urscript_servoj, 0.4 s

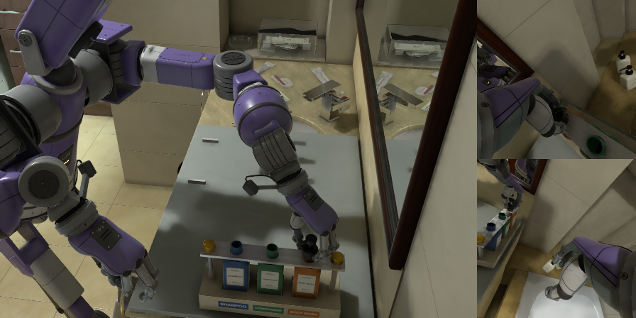R joints 150 82 -107 132 75 -74 52, 441 -280 276, -1 1 -100, 100 0 -1, 50, tips 15 14 124, 24 79 125, 6 79 125, -10 40 66. L joints 118 16 -93 71 63 -61 51, 669 1 184, 1 1 -100, -98 21 -1, 25, tips 15 -24 124, 23 -64 125, 6 -64 125, -10 -43 56. Torso joints 411. Base. Camera 826 -669 921, -34 72 -60, 90 43 0
servoj([2.6133, 1.4296, -1.8653, 2.3035, 1.3090, -1.2972, 0.9112]) # right
rq_move(122) # right
set_thumb([0.015, 0.014, 0.124]) # right
set_index([0.024, 0.079, 0.125]) # right
set_middle([0.006, 0.079, 0.125]) # right
set_ring([-0.010, 0.040, 0.066]) # right
servoj([2.0584, 0.2841, -1.6293, 1.2377, 1.0910, -1.0689, 0.8825]) # left
rq_move(189) # left
set_thumb([0.015, -0.024, 0.124]) # left
set_index([0.023, -0.064, 0.125]) # left
set_middle([0.006, -0.064, 0.125]) # left
set_ring([-0.010, -0.043, 0.056]) # left
set_torso([0.411])
set_base([0.000, 0.000, 0.0000])

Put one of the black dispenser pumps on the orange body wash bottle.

servoj([2.6143, 1.4309, -1.8647, 2.3052, 1.3092, -1.2982, 0.9112]) # right
set_middle([0.005, 0.080, 0.125]) # right
set_ring([-0.010, 0.040, 0.065]) # right
servoj([2.0874, 0.2862, -1.6065, 1.2436, 1.1143, -1.1053, 0.8669]) # left
rq_move(183) # left
set_thumb([0.015, -0.023, 0.124]) # left
set_index([0.023, -0.065, 0.125]) # left
set_middle([0.006, -0.065, 0.125]) # left
set_base([0.000, 0.000, -0.0001])
